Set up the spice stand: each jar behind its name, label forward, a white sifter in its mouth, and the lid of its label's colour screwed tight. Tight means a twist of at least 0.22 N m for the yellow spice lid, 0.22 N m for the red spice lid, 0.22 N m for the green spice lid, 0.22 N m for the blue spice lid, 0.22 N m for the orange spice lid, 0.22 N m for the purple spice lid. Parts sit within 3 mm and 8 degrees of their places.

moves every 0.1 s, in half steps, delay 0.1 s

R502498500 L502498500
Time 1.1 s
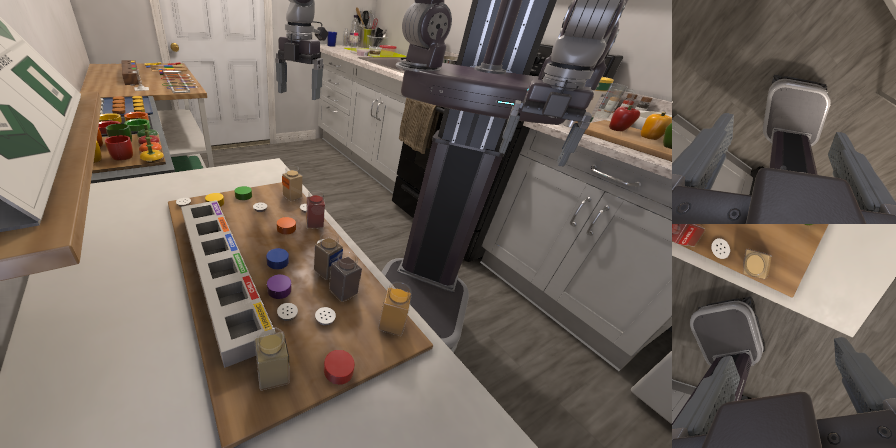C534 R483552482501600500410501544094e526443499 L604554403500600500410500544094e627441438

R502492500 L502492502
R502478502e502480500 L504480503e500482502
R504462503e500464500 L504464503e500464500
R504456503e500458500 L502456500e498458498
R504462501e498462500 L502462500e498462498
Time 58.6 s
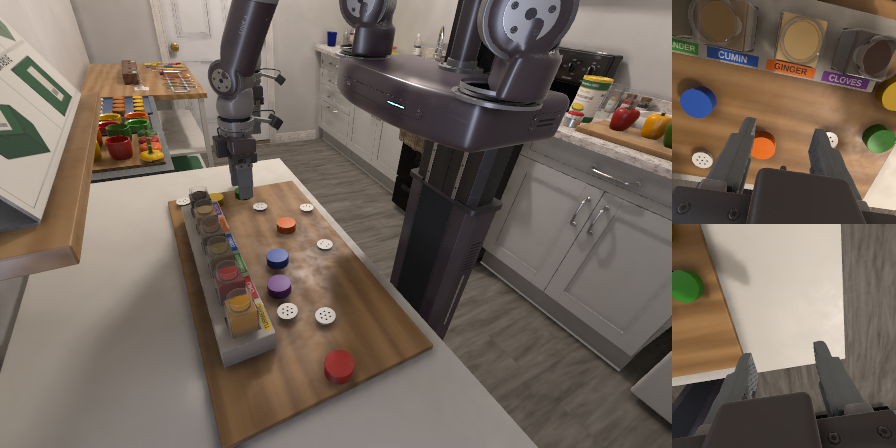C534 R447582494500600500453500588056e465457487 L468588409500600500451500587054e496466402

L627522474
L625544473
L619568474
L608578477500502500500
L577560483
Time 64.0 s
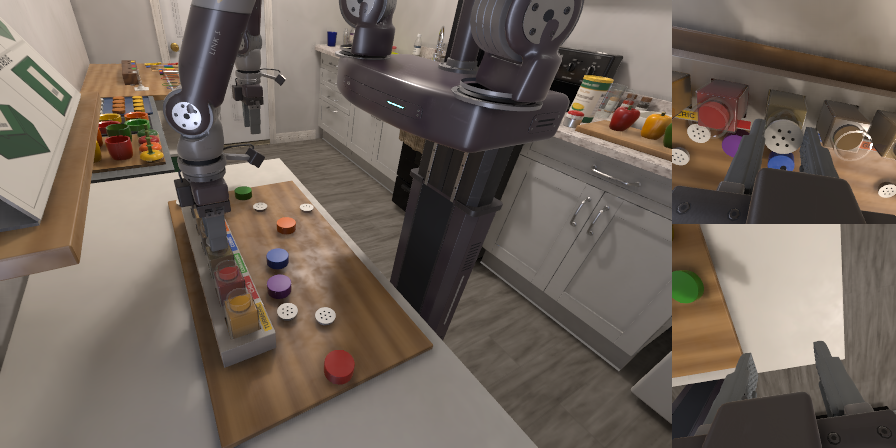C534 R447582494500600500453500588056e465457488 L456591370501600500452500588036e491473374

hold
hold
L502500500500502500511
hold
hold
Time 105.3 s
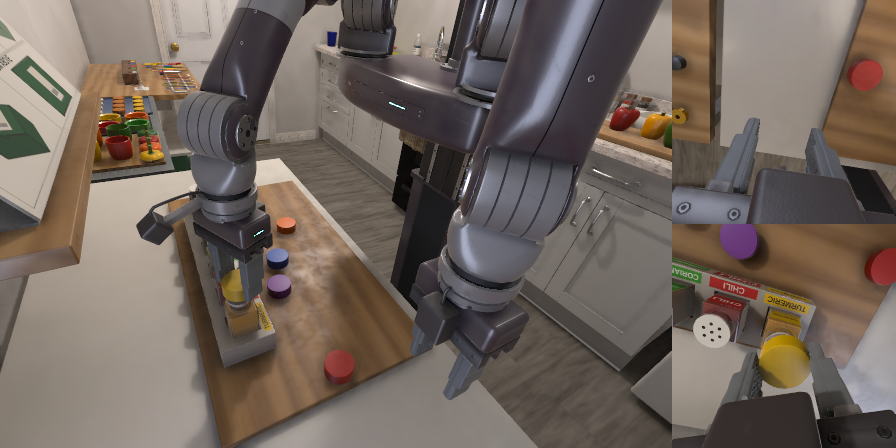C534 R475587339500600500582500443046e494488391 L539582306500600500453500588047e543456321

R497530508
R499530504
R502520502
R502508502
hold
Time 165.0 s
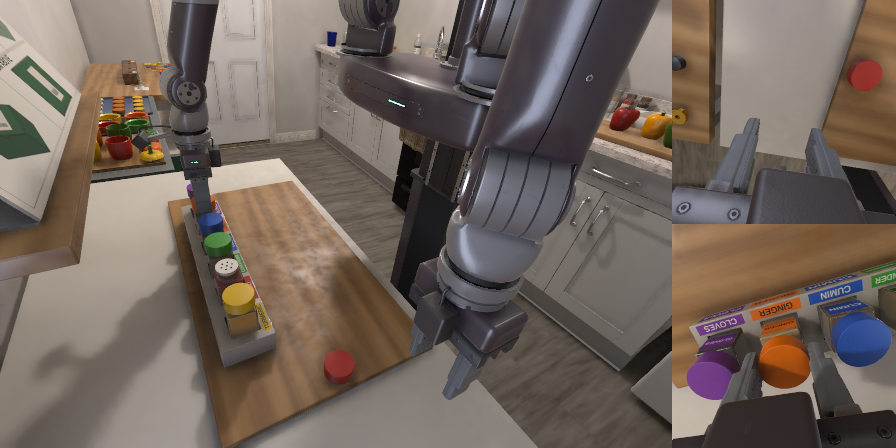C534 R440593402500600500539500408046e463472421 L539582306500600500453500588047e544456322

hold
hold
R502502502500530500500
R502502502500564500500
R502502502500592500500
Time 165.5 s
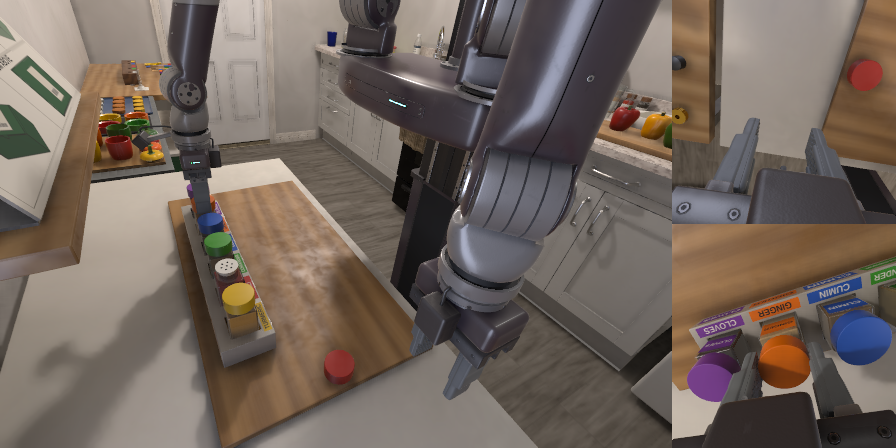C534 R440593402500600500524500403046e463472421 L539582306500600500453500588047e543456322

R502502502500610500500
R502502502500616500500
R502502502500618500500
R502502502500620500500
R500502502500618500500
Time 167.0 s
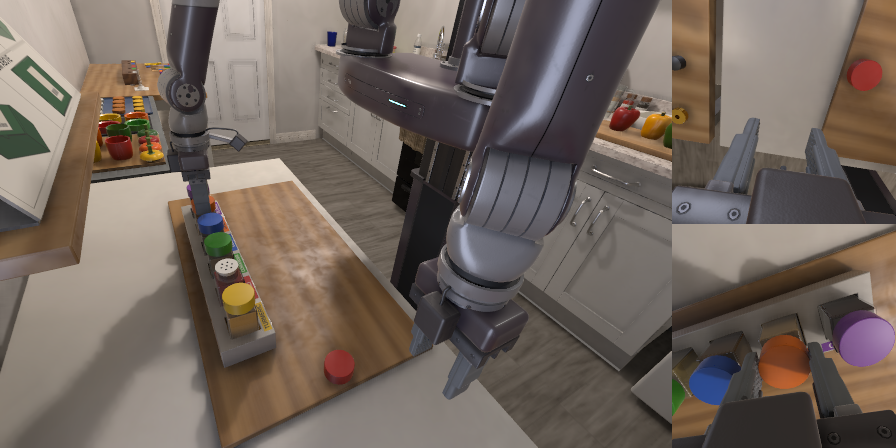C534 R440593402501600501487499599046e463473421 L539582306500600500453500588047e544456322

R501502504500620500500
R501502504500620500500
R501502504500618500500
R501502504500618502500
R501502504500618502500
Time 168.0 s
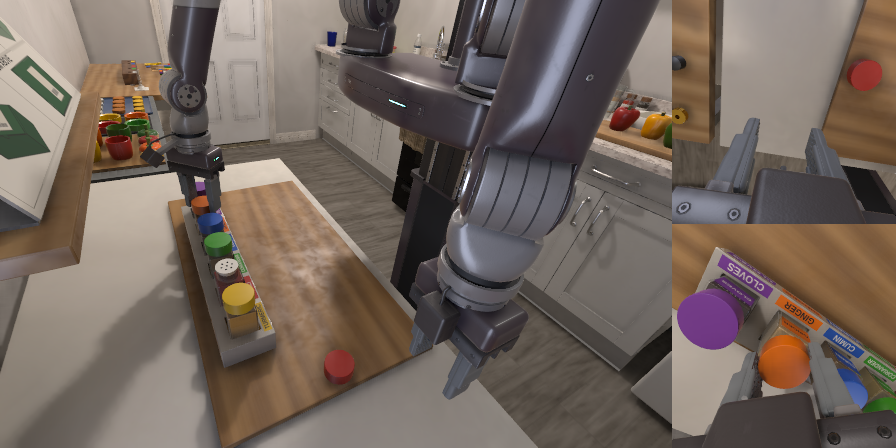C534 R440594402500600501585500448046e464473421 L539582306500600500453500588047e544456322

R501502504500532500500
hold
hold
R502498502500494500500
R500496502500454500500
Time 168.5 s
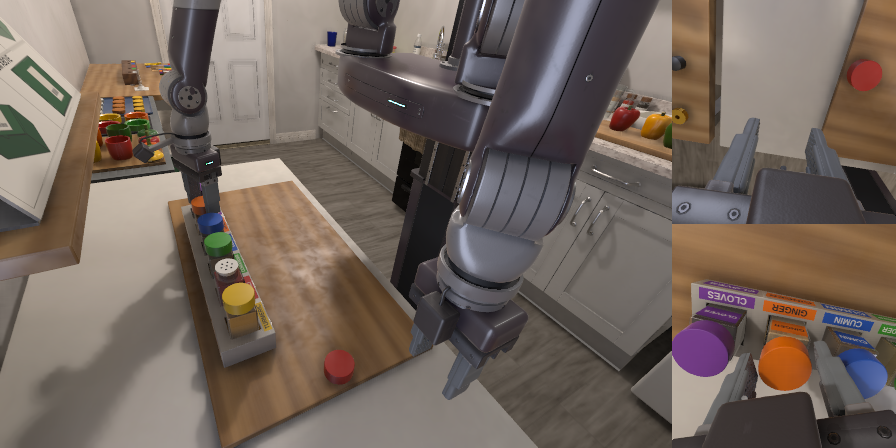C534 R440594403501600501577500437057e464473421 L538582306500600500453500588047e544456322

R500496502500412500500
R500498502498390500500
R500498502498384500500
R500498502500384500500
R502498502500384500500
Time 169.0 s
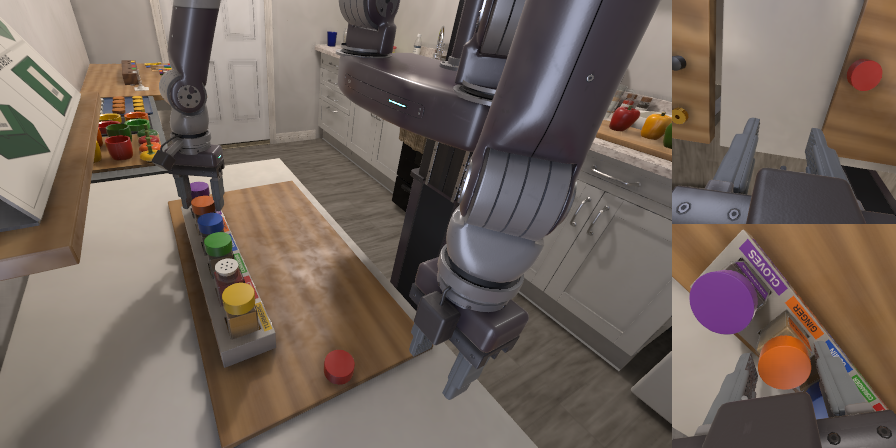C534 R440594402501600500598499520057e464473421 L539582306500600500453500588047e544456322

R502498502500382500500
R502498502500382500500
R502498502500384500500
R500500502500386500500
R500500502500394500500
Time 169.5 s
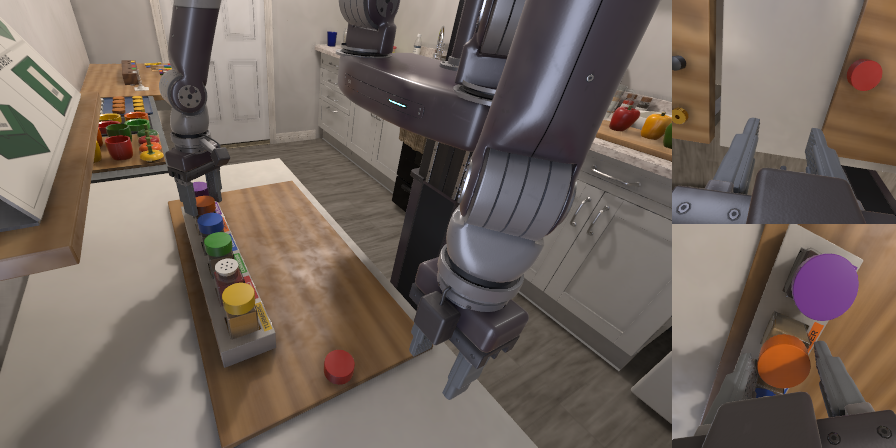C534 R440594402500600501526499597057e464473421 L539582306500600500453500588047e544456322

R502498502500410500500
R502498502500432500500
R502498502500452500480
R499498504500476500500
R499498504500492500500
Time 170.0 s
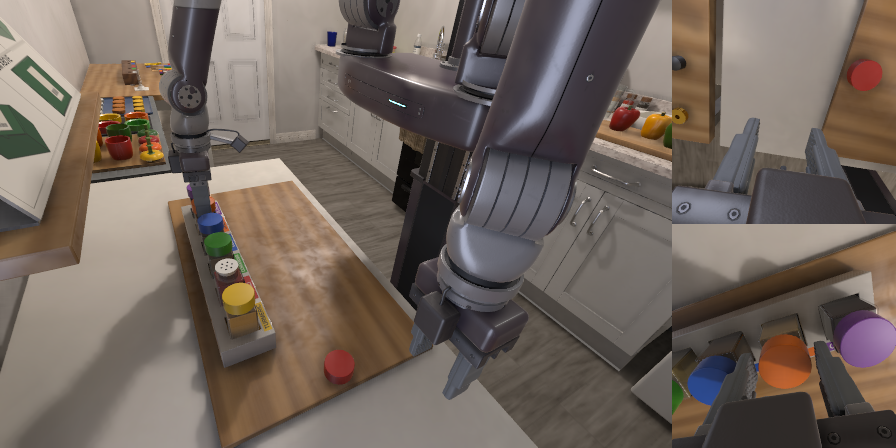C534 R440594402500600501460500592046e464473421 L539582306500600500453500588047e544456322

hold
R502500502500508500500
R502500502500544500500
R502500502500582500500
R500500502500606500500
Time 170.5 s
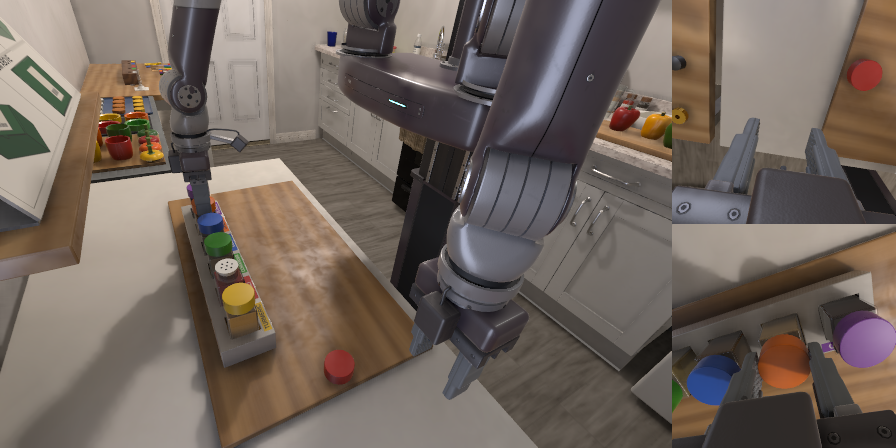C534 R440594402501600501480500598046e464473421 L539582306500600500453500588047e544456322

R500502502500614500500
R500502502500616500500
R502502502500616502500
R502502502500616502500
R502502502498618500500
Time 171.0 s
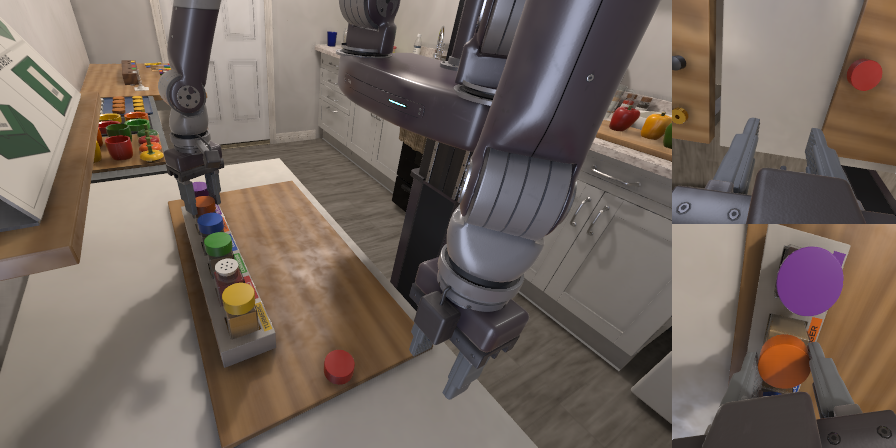C534 R440594402500600501577499564046e464473421 L539582306500600500453500588047e544456322

R500500502498618500500
R500500502500616500500e494500497
R502500502500604500500
R502500502498590502500
R502500502498574500500
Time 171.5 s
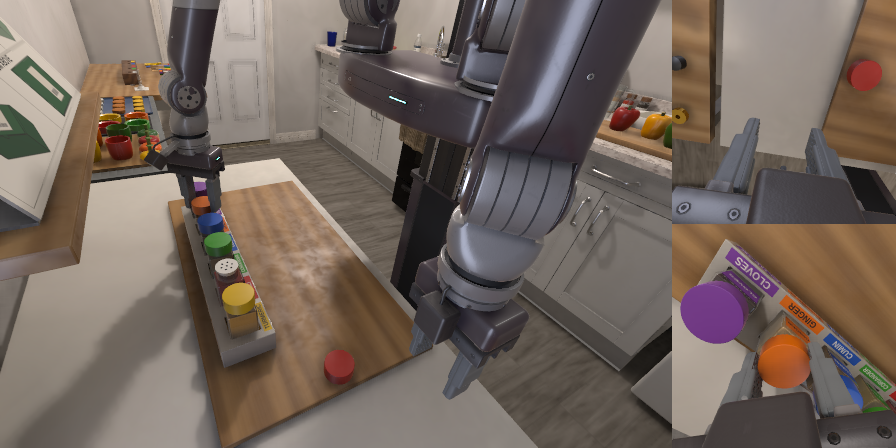C534 R440594402500600501594500466047e463473421 L538582306500600500453500588047e543456321

R501500504500558500500
R502500502500532500500
R502500502500514500500
R502500502500504500500
hold
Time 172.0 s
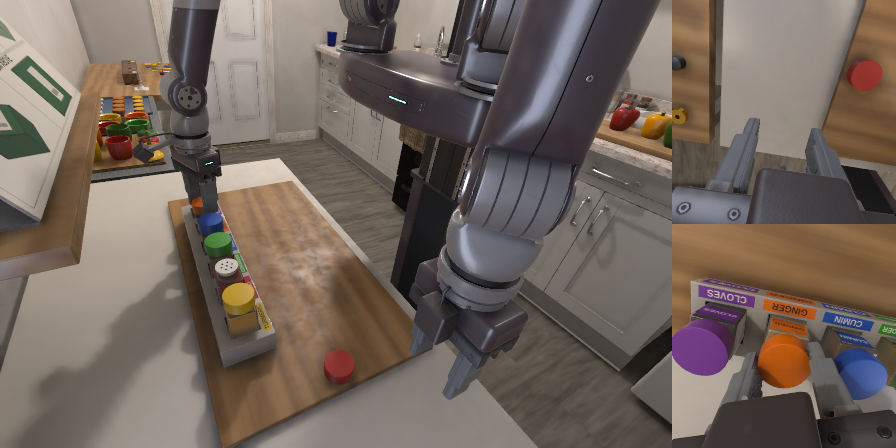C534 R440594402500600500577500436046e463473421 L539582306500600500453500588047e543456321

R502500502500502500513
hold
hold
hold
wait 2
R500482502 L495512507500492500516
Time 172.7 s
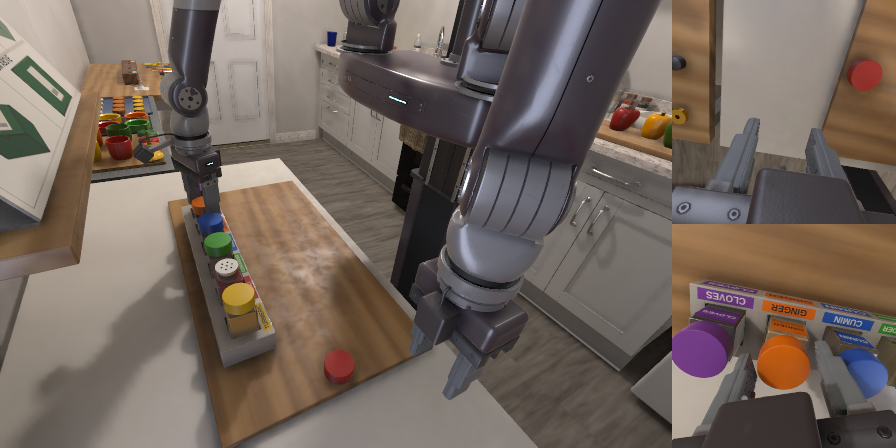C534 R440594402500600501577500436059e463473420 L539582306500600500453500588047e543456321

R501464504500496500500 L486524514500480500500
R505448509500482500500 L466522527500460502500
R508442515500462500500 L447518543500440502500
R515460524500434500500 L436530555500428500500
R522484533500408498500 L429546557500424500500
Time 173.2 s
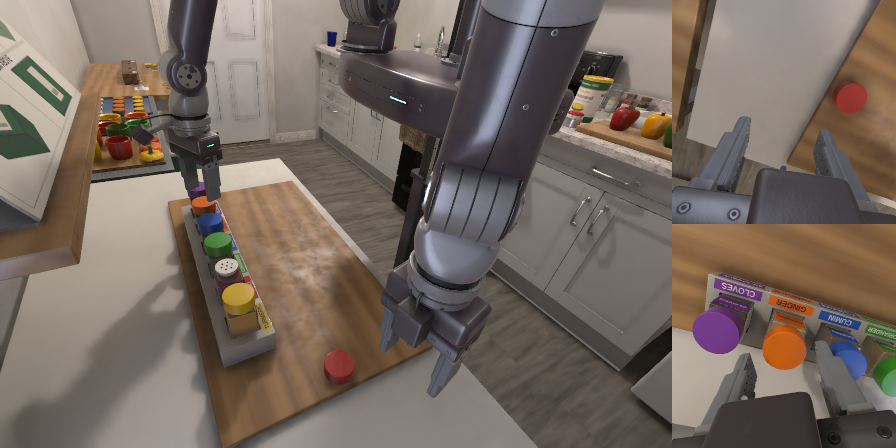C534 R441583404500600500588500453059e466462424 L530588313500600500424500566063e532463323

R523498536500396498500 L428568552500426500500
R523500538500392500500 L432578549500434502500
R525500538500392500500 L453560536500452502500
R527498538500392500500 L475534521500472502500
R529498540502392500500 L489514507
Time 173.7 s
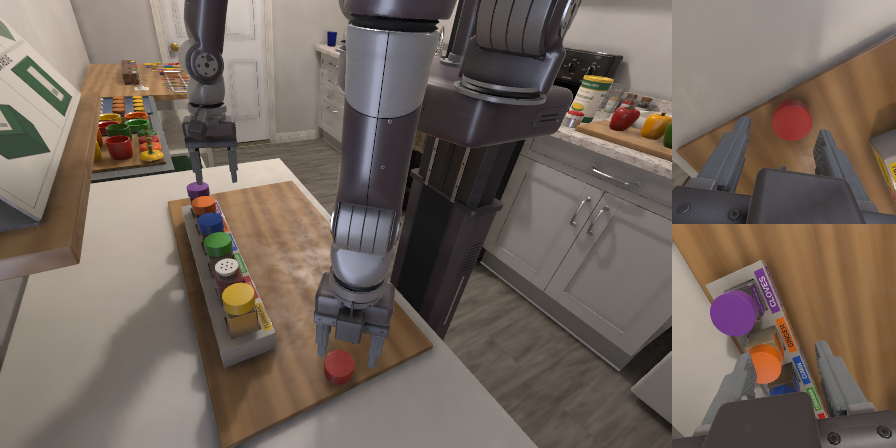C534 R448583414500600500588500548059e467459428 L514605325501600500401501514063e519479332

R530498545502394500500 L496502501500498502500
R542500562500400498500
R553500582500404498500
R561500594500412500500
R562500592500424500500
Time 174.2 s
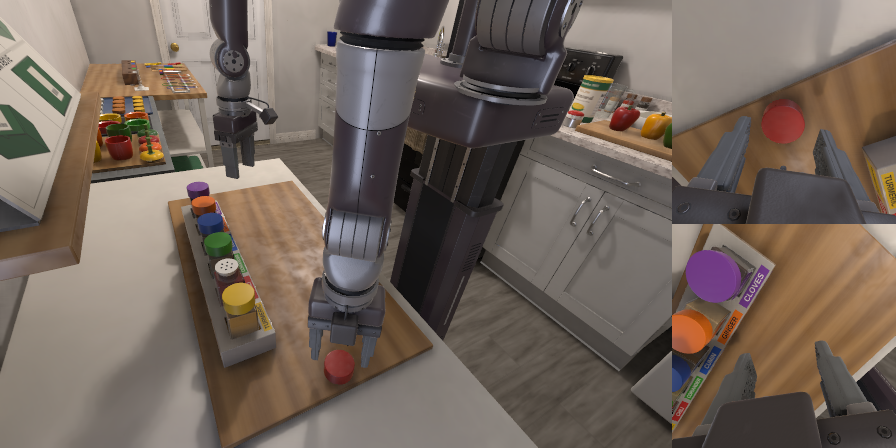C534 R458582431500600500512500599059e467455437 L513607325500600500401500512063e519480332

R545500565500448498500
R525498536502472500500
R510498516502488500500
hold
R502500500
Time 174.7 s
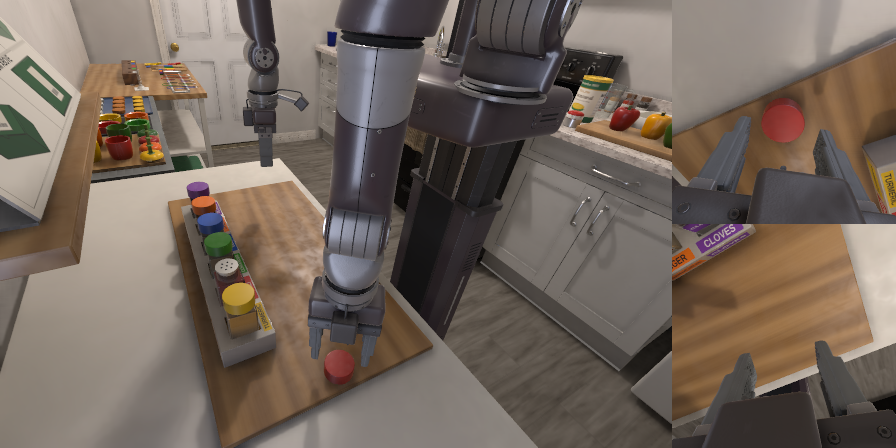C534 R467582443501600500477500597059e468455444 L513607326500600500401500512063e519480332

hold
hold
hold
Re509500505 L504514503
L504530503
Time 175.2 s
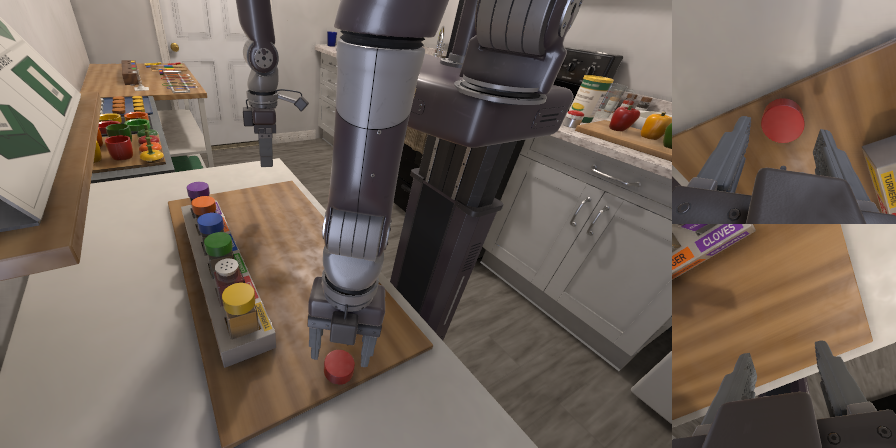C534 R467583443501600500478500597059e469455444 L513608326500600500401500512063e519481332

L504534503
L500532500
L500524500
L500510500
L502502502
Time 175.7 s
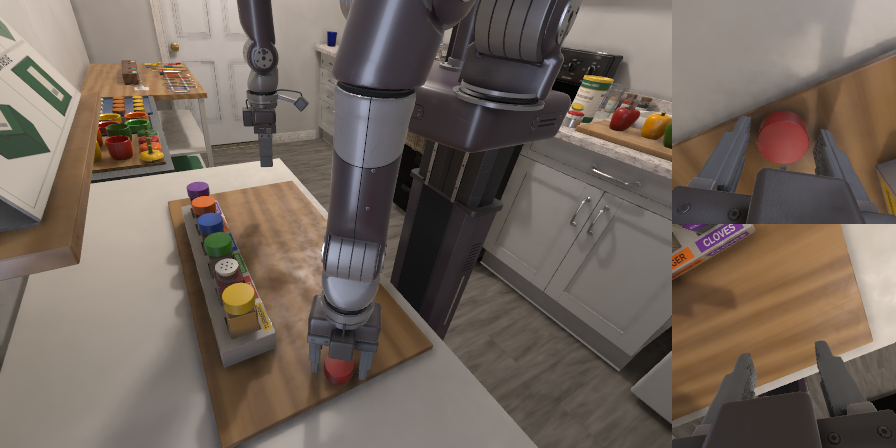C534 R467582443501600500478500597059e470455444 L513615326500600500401500512063e519488332

hold
hold
L502498500500500500479
hold
hold
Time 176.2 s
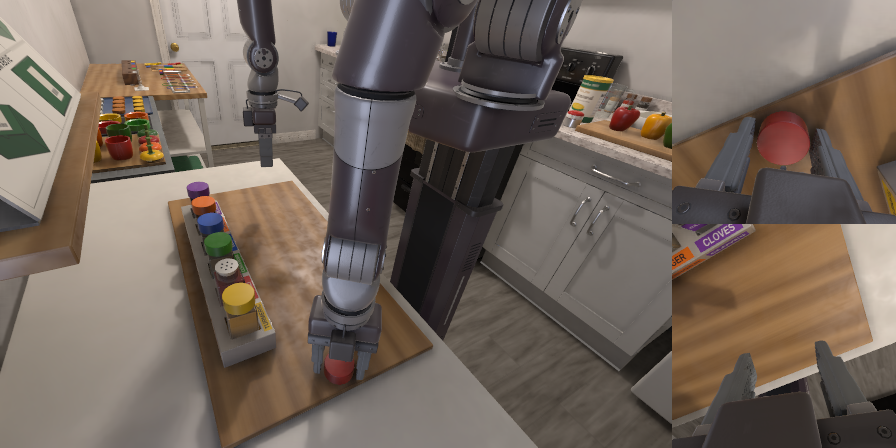C534 R467582443501600500478500597059e470455444 L513615326500600500401500512046e519488332

hold
hold
L500498502500500500494
hold
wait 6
L502498502500500502500
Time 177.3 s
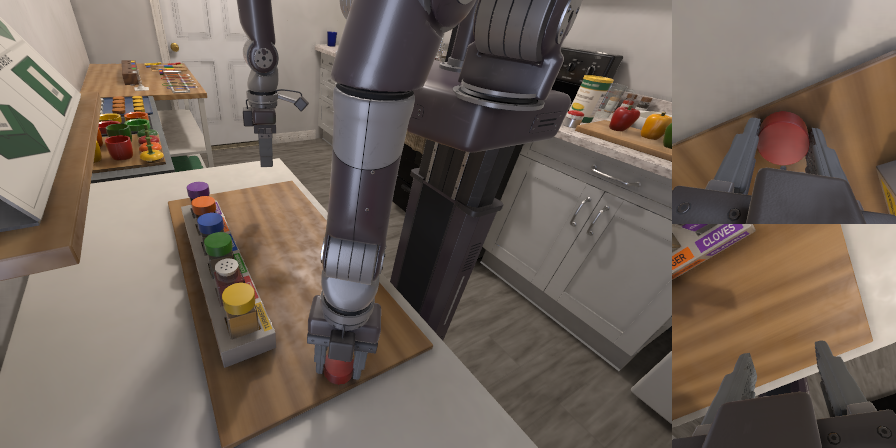C534 R467582443501600500478500597059e470455444 L513615326500600500401500512046e518488332

L502496502
L502486502e507488507
Re500500500 L493466507500498500500e502470514
L471432520500494498500
Re500498500 L447406535500486498500e484418556
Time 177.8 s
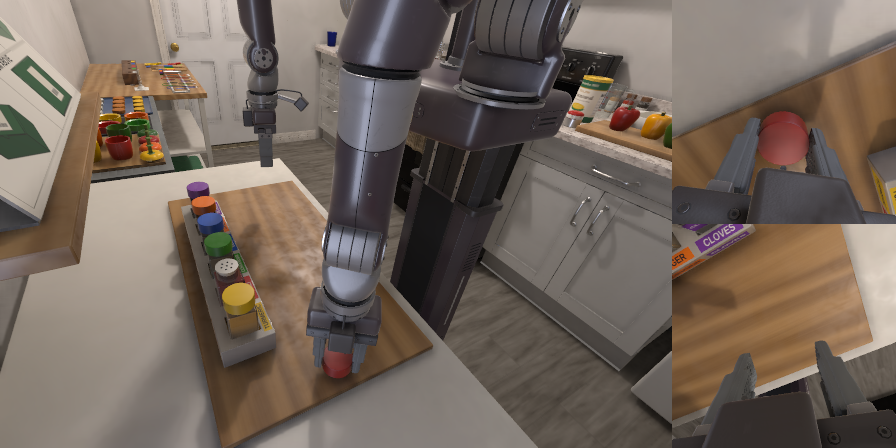C534 R467582443501600500478500597059e470455444 L510607327500600500400500510046e517481334

Re498500500 L420394551500466498500e494414588
L411398558501446496500e484426587
Re494500497 L414420552500428498500e471446563
L423454548502416500500
L430482541502410502500
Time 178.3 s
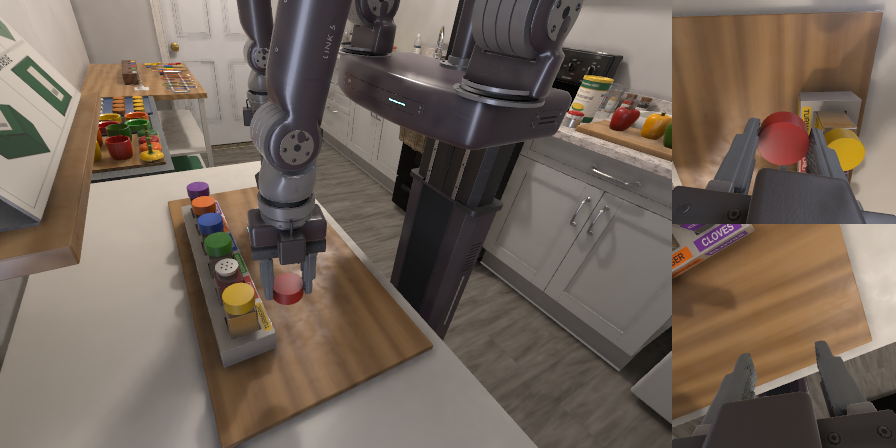C534 R467583443501600500478500597059e469455444 L488585341501600499410501457046e511464354

L434494539502408502500
L436498539502408502500
L438498540500408502500
L440498538500410502500
L447500533500420502500
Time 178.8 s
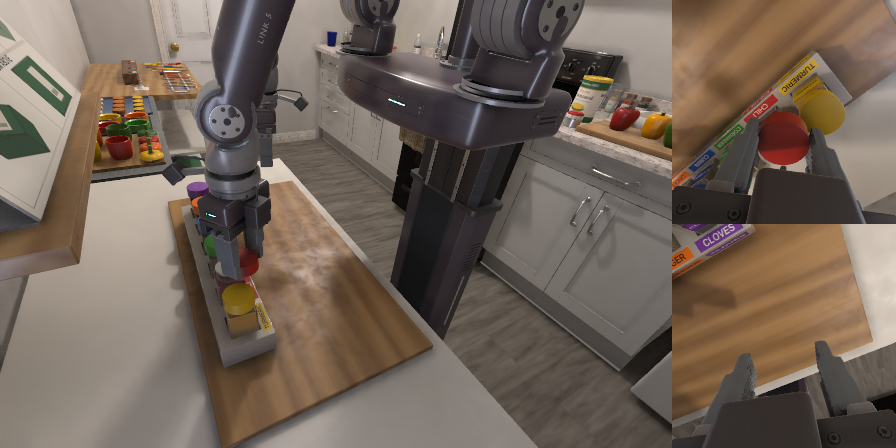C534 R467582443501600500478500597059e469455444 L469585352501600500482500402046e504467362

L464502523502446500500
R502498500 L484502512502472500500
L495500503500488502500
hold
hold
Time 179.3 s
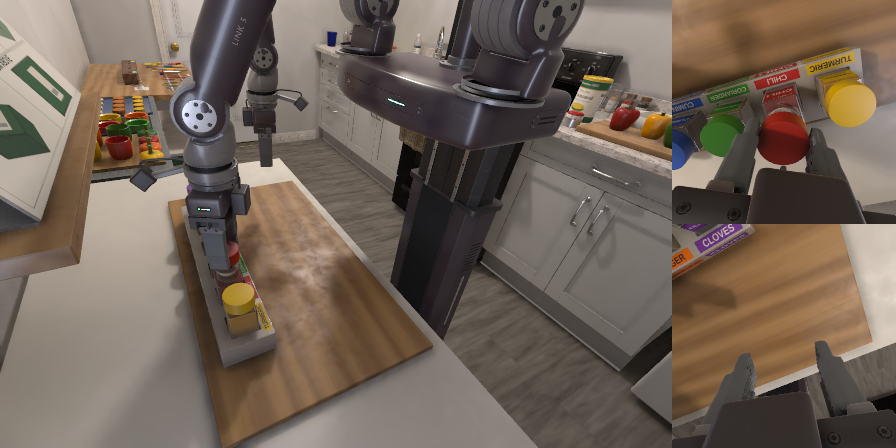C534 R467582443501600500478500597059e469455444 L465585354500600500502500400046e501469364

hold
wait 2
L502498498
hold
hold
Re509502505 L504512501
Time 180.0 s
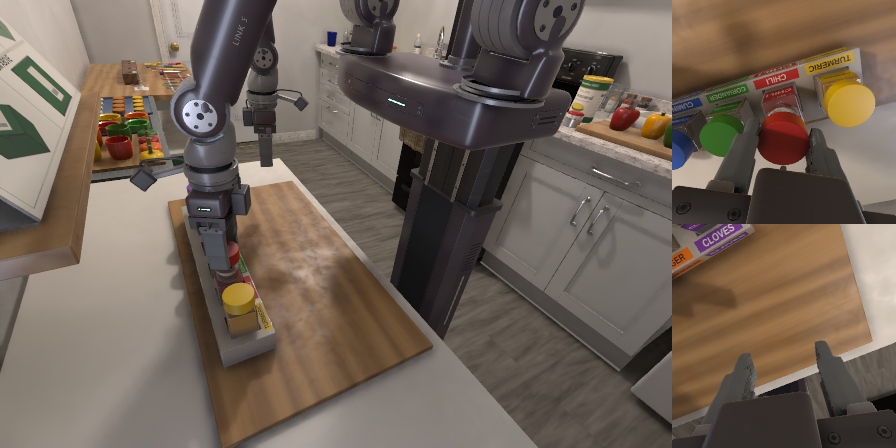C534 R467582443501600500478500597059e469455444 L465585354500600500502500400046e501469364

L504526501
L504530501
L502526498
L504520499
L502508500
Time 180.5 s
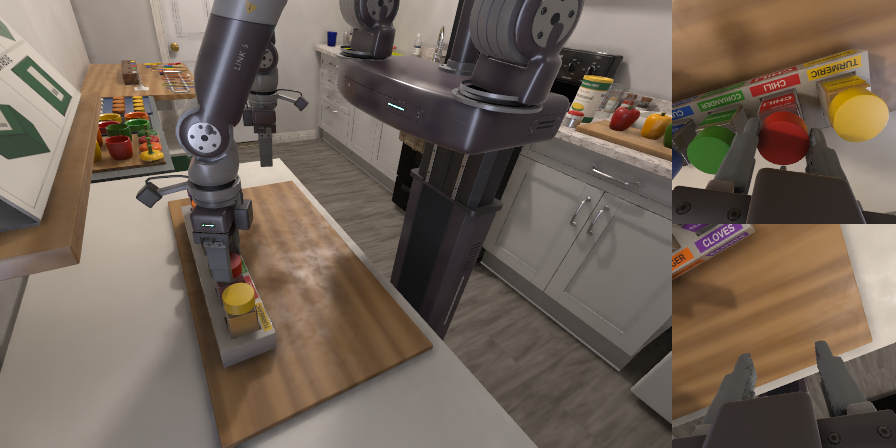C534 R467582443501600500478500597059e470455445 L465592354500600500502500400046e500475364

hold
hold
hold
L502502500500530500500
L502502500500564500500
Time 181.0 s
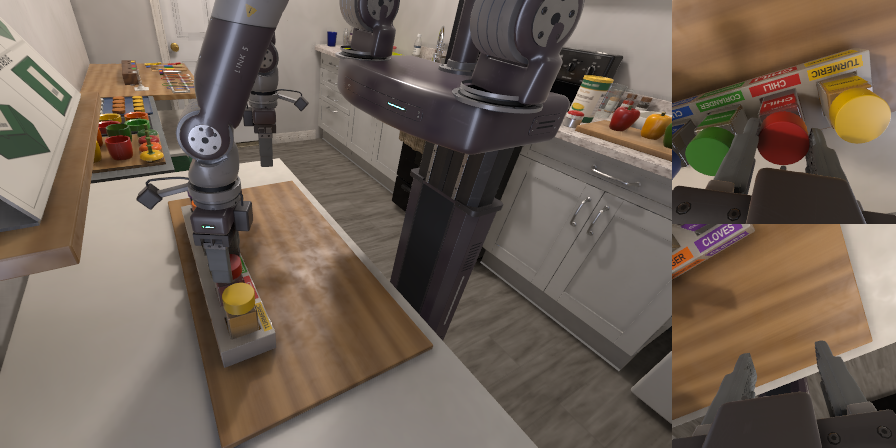C534 R467582443501600500478500597059e470455444 L465592354500600500493500400046e500475364

L502502500500592500500
L502502498500610500500
L502502498500616500500
L502502500500618500500
L502504500500620500500
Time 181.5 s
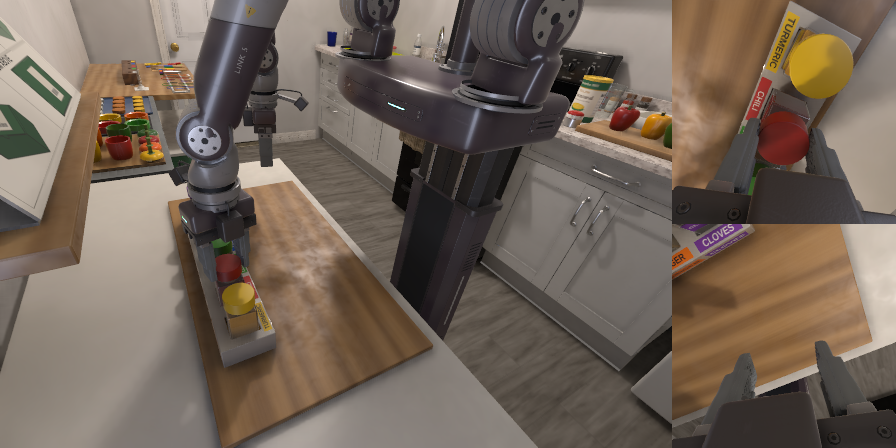C534 R467582443501600500478500597059e470455445 L465592353500600500413500451046e500475363

L502504500500618500500
L502502500500618500500
L502504500500618500500
L502504500500618500500
L502504500500620500500
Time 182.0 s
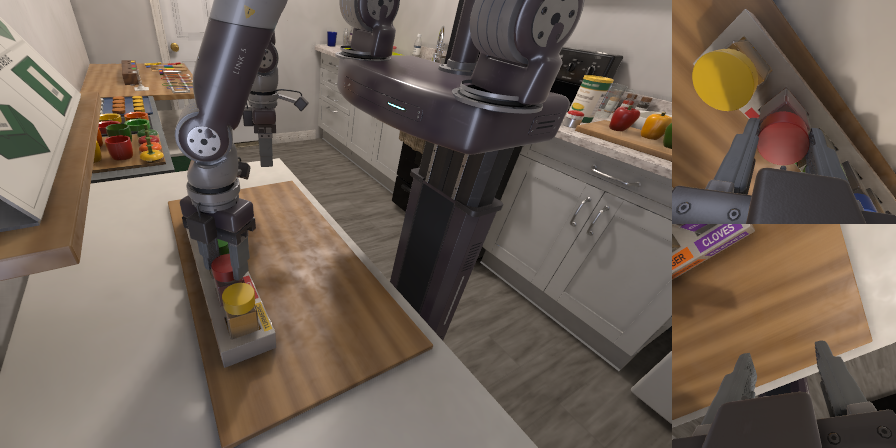C534 R467582443501600500478500597059e470455445 L465593353500600500424500565046e500476363

L502504500500620500500
L502504500500618500500
L504504501500618500500
L504504501500618500500
L504504503500620500500
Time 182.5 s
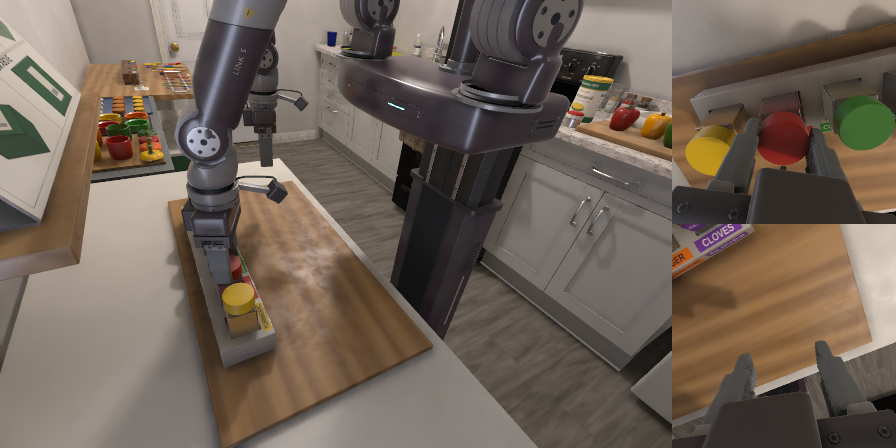C534 R467582443501600500478500597059e470455445 L465593354500600500514500599046e499476363

L504504503500618500500
L504504501500620500500
L504504501500620500500
L504504501500618500500
L504504501500618500500
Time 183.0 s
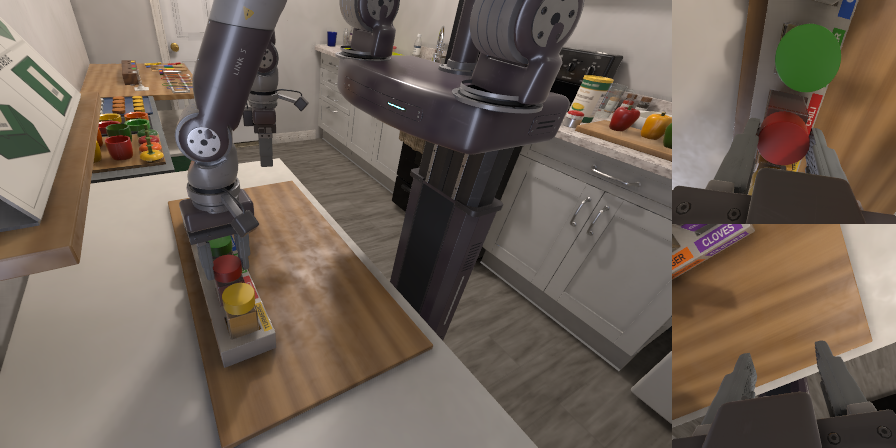C534 R467582443501600500478500597059e470455445 L465593354501600500595499531046e499476364

L504504501500620500500
L504504501500620500500
L504504501500620500500
L504504501500614500500
L504504501500590500500
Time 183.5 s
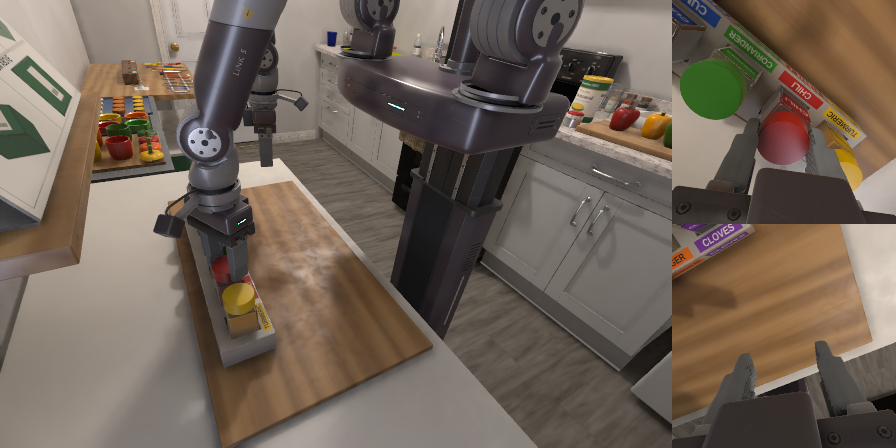C534 R467582443501600500478500597059e470455445 L465593354501600500570500429046e499476364

L504502501500560500511
L504502501500532500500
L502502500500512500500
hold
L502498500500492500500
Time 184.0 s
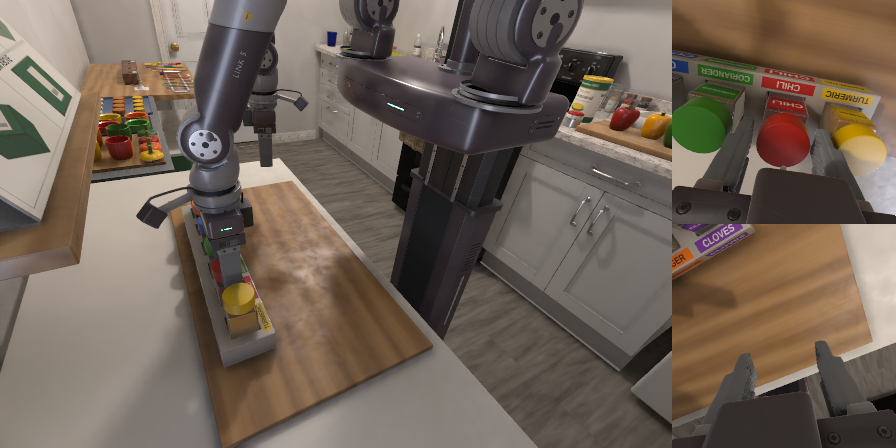C534 R467582443501600500478500597059e470455445 L465594354501600500547500412057e499476364

L502496500500454500500
L502496500500412500500
L500496500500390500500
L502498500500384500500
L502500500500382500500
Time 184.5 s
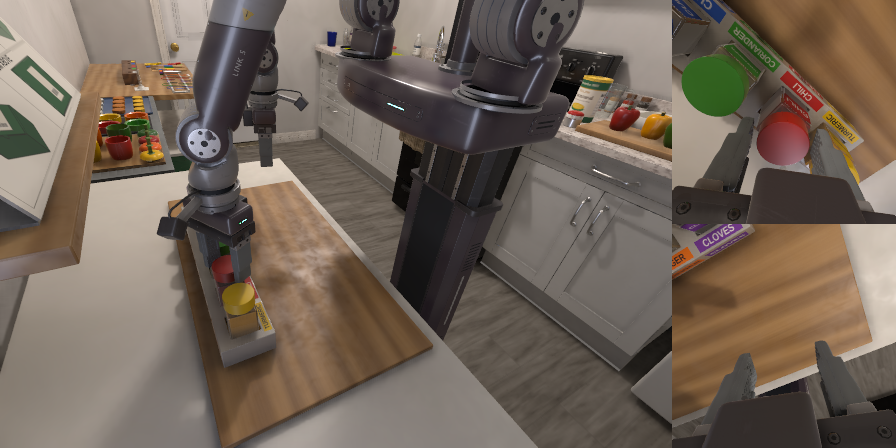C534 R467582443501600500478500597059e470455445 L465593354501600500596499471057e499476363

L502498500500382500500
L502498500500382500500
L502498500498382500500
L502500500498384500500
L502498500500384500500
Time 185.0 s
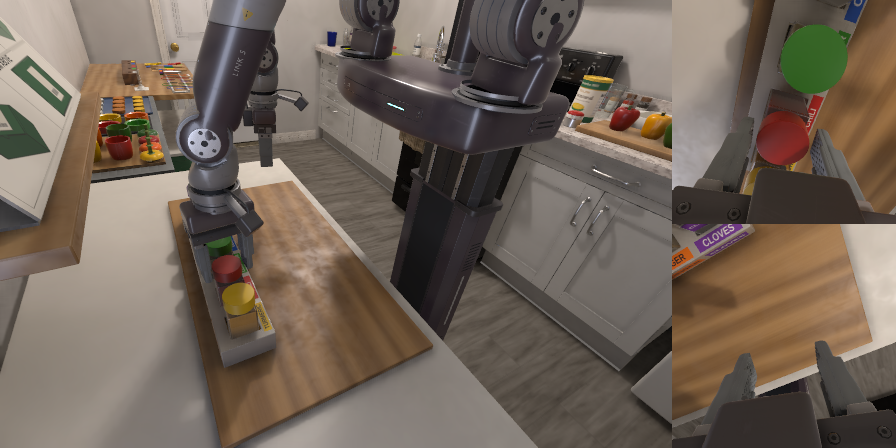C534 R467582443501600500478500597059e470455445 L465593354501600500560500580057e499476364

L502498500500394500500
L502498500500410500500
L504500501500432502500
L504498501500452502480
L502498500500476500500
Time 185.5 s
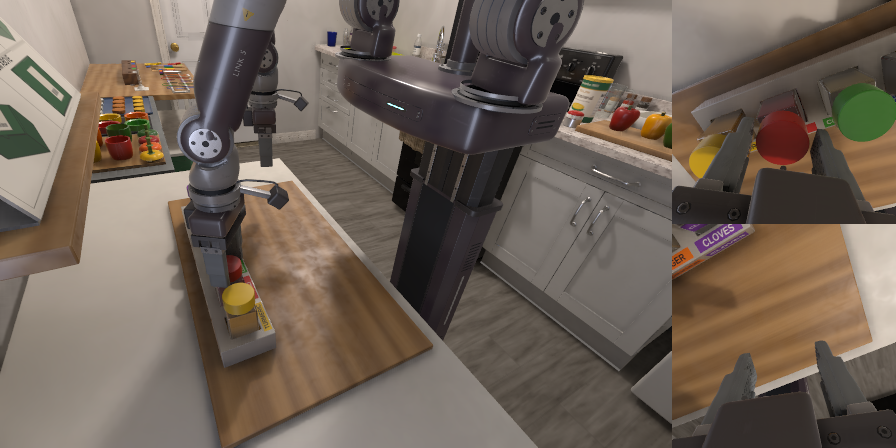C534 R467582443501600500478500597059e470455445 L465593354500600500499500600056e499475364

hold
hold
L502500500500506500500
Re498500500 L502500500500542500500e506506501
L502500500500582500500
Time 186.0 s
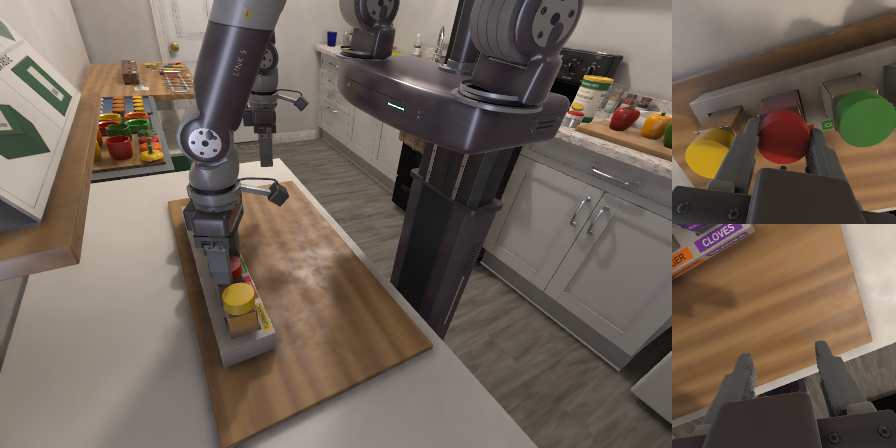C534 R467582443501600500478500597059e470455444 L465593354500600500509500600046e499476364

L502502500500606500500
L502502500500614500500
L502502500500618500500
L502502500500618500500
L502502500500620500500
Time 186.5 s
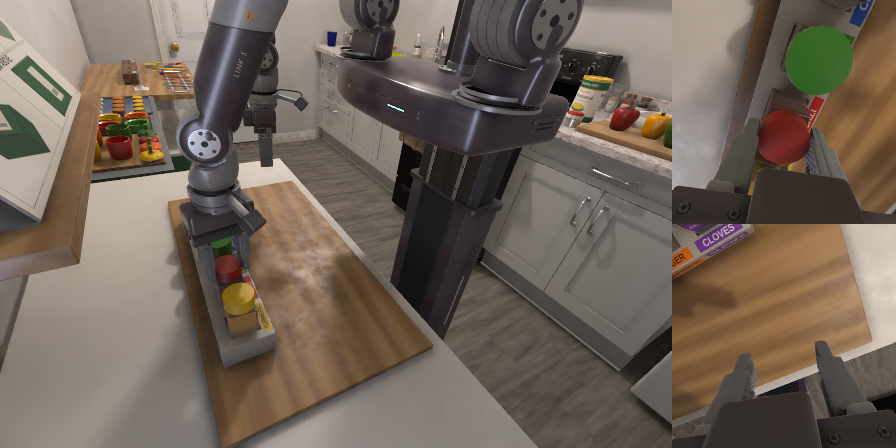C534 R467582443501600500478500597059e470455444 L465593354501600500591499541046e499476364

L502502500500620500500
L504502501500618502500
L504502501500616502500
L502502502500606500500
L502502502500592500500
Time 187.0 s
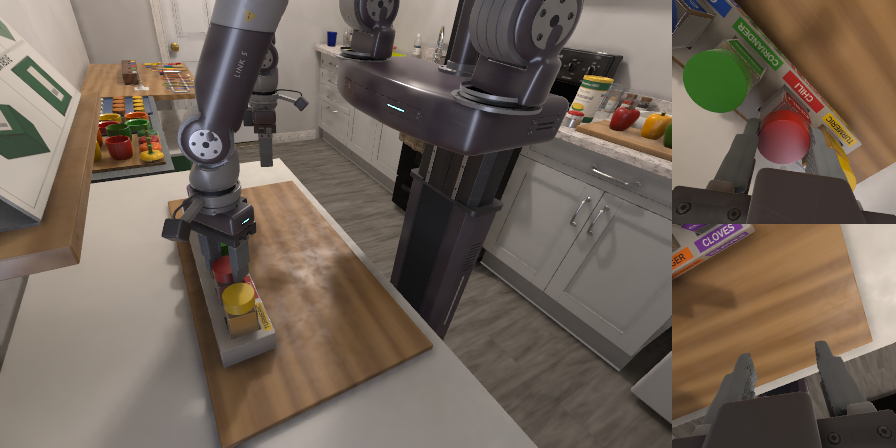C534 R467582443501600500478500597059e470455444 L465594354501600500580499440046e499476364

L502500500500574500500
L502500498500558500500
L502500498500536500500
hold
hold
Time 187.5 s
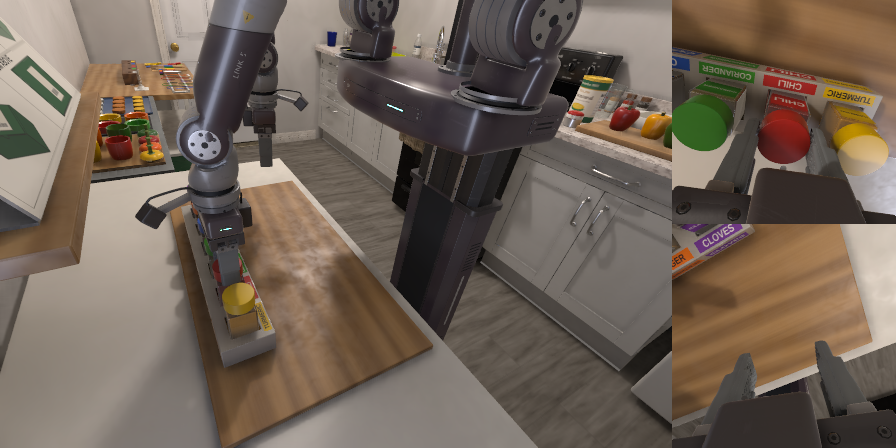C534 R467582443501600500478500597059e470455444 L464594354500600500548500412047e499476364

L506500501500502500513
hold
hold
hold
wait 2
L502486500
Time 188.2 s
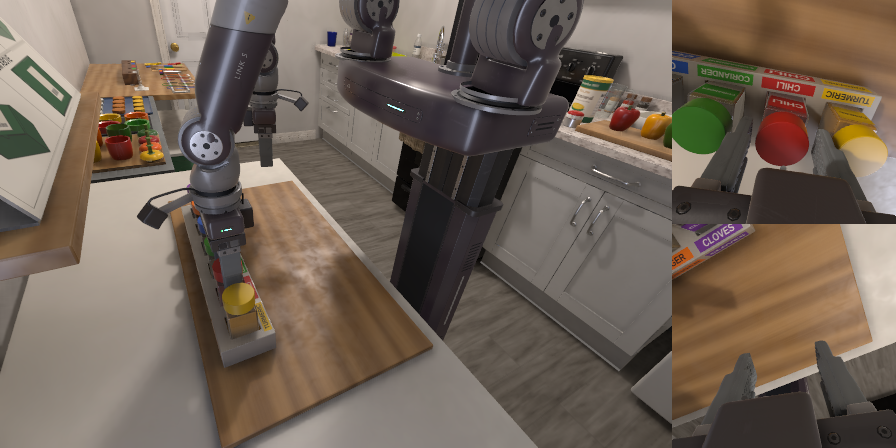C534 R467582443501600500478500597059e470455444 L465594354500600500547500412060e499476364

L502468500500498500516
L510436503500486500500
L521414509500470500500
L542422520500442500500
L558446530500414498500
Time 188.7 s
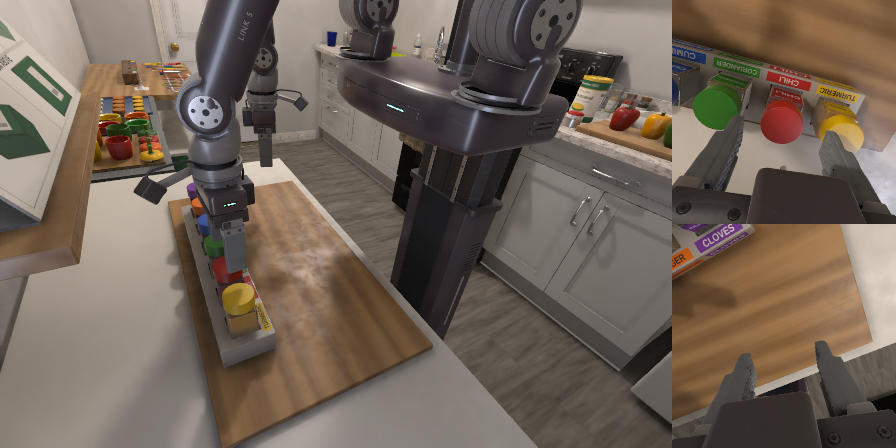C534 R467582443501600500478500597059e470455444 L468580355500600500561500421076e506461366

L566472536500400498500
L570492536500398498500
L579500540502406498500
L583500544502420500500
L564498533500450500500
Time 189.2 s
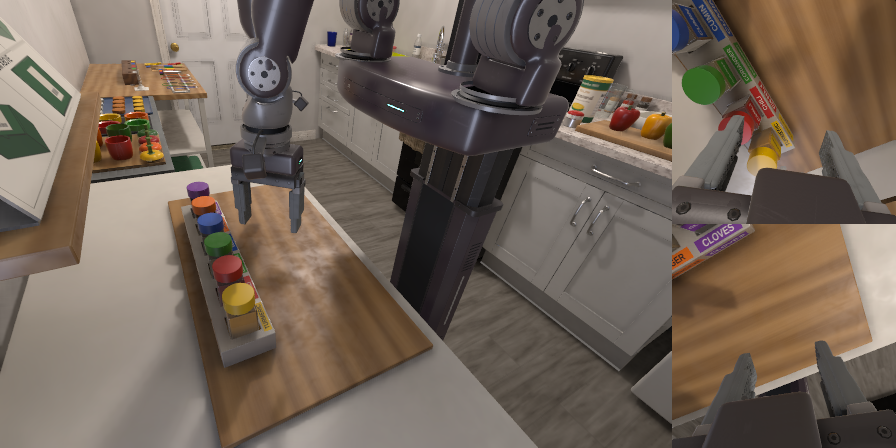C534 R467582443501600500478500597059e470455444 L486575365500600500600500498076e515452372

L540498520500478498500
L519500509
L508500503500498498500
hold
hold
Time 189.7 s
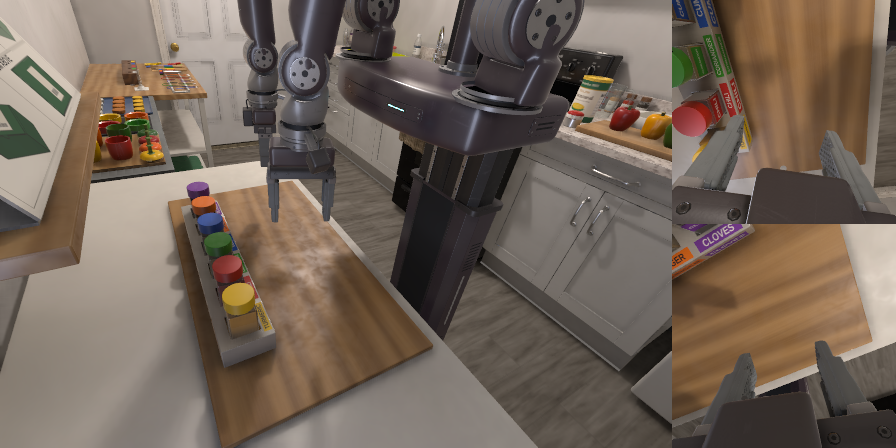C534 R467582443501600500478500597059e470455444 L494575369501600500599499515076e516451373

hold
hold
hold
hold
hold
